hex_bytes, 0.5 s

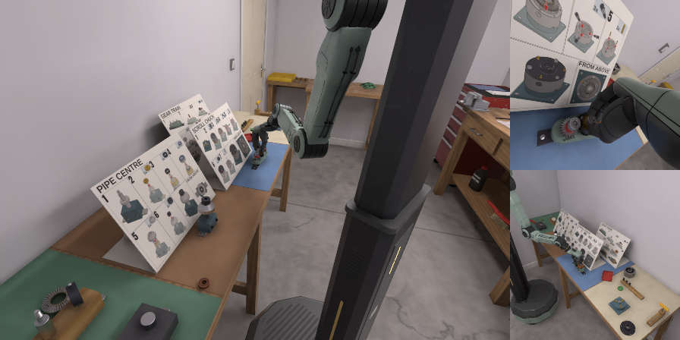R 42 579 1256, -2 100 4, -55 -5 83, 12, tips 15 39 148, 31 71 151, 9 69 150, -13 52 67. Base. Camera 654, 2 49 87, 100 -3 0

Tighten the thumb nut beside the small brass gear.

80881E7997F482260FCED7FB78580A7FE87D80580087C8078007FB816800800800
